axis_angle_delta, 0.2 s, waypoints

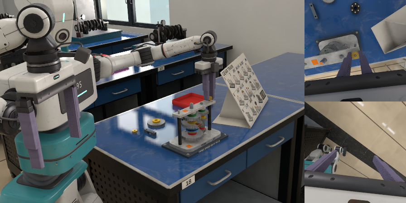R 332 -384 398, 0 0 -100, 0 -100 0, 128. L 462 549 189, 0 0 -100, 53 85 0, 25. Base. Camera 769 -944 731, -34 88 -34, 94 34 -6

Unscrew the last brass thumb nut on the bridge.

right position: 0.0 0.0 0.0
left position: 0.1 -0.1 0.1; rotation: -0.02 -0.02 1.00 9.6; gripper: 3.6
base: 0.0 0.0 0.0
